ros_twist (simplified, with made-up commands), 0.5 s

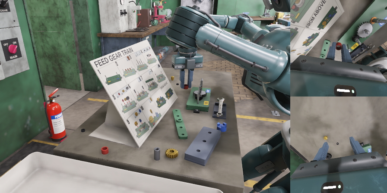R 410 -380 988, 0 0 -100, -99 16 0, 68. L 367 -48 961, 0 0 -100, -89 -45 0, 19. Base. Camera 260 812 1274, 29 -88 -39, -95 -30 -2

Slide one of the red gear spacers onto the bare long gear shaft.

right_twist: {linear: {x: 0.000, y: 0.000, z: 0.000}, angular: {x: 0.00, y: 0.00, z: 0.00}}
right_gripper: {position: 0.068}
left_twist: {linear: {x: -0.083, y: -0.202, z: 0.029}, angular: {x: 0.00, y: 0.01, z: -0.63}}
left_gripper: {position: 0.000}
cmd_vel: {linear: {x: 0.000, y: 0.000}, angular: {z: 0.000}}
